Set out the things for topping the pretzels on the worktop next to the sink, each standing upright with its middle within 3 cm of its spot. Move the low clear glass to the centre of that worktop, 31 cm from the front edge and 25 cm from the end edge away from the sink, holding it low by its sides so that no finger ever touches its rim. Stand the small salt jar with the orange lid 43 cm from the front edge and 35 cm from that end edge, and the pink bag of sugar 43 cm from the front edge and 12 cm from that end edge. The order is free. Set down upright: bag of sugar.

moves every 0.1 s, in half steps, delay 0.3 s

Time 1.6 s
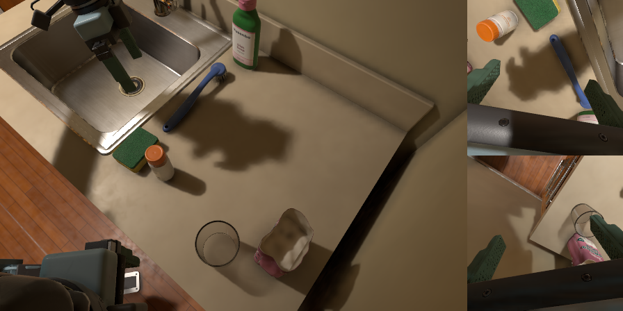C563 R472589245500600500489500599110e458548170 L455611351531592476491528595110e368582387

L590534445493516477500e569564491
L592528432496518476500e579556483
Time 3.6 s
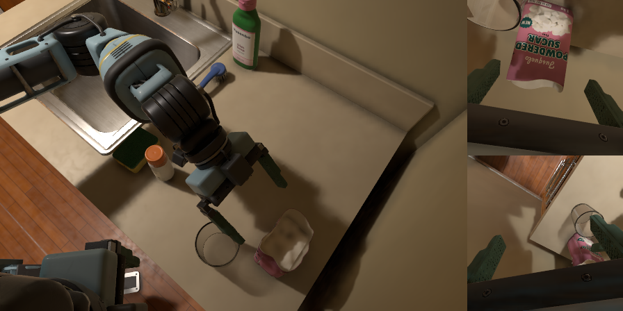C563 R472589245500600500489500599110e458548171 L513617282558567453563500577110e430601362

L506510487
L516522475
L533540462
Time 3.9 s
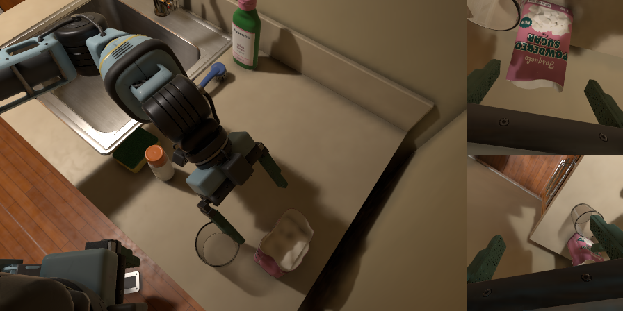C563 R472589245500600500489500599110e458548171 L513617282558567453563500577110e430601362

L544552456
L541552460
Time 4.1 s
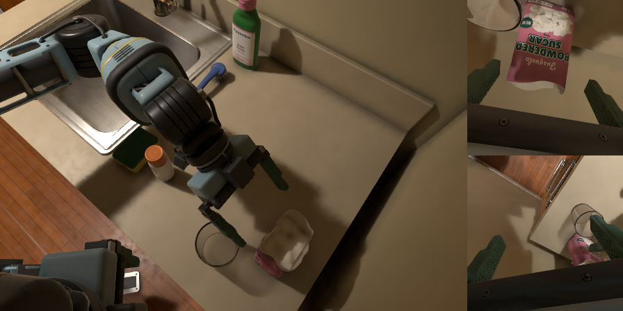C563 R472589245500600500489500599110e458548170 L514619279557567453563500577110e432602360

L534540472
L523526481
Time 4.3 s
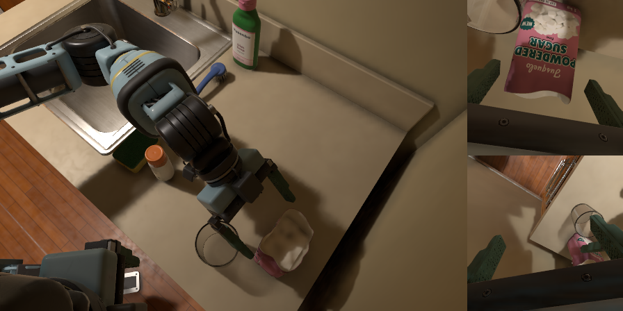C563 R472589245500600500489500599110e458548170 L518623276557567453563500577110e434603358

L515518488
L509510494
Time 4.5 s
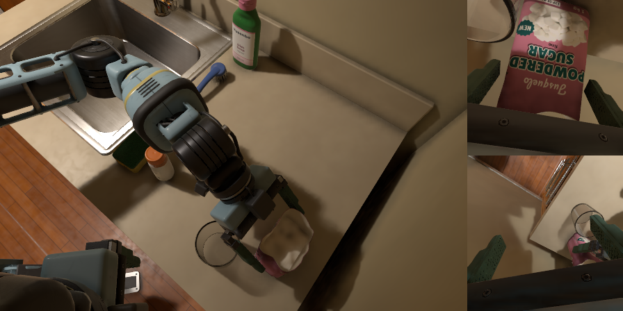C563 R472589245500600500489500599110e458548171 L522628272557567453564500577110e437606353

hold
hold
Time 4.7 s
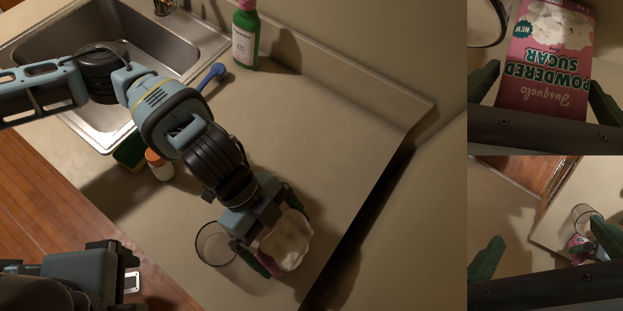C563 R472589245500600500489500599110e458548171 L525631270557567453563500577110e439608350

L499500502500500500473
hold
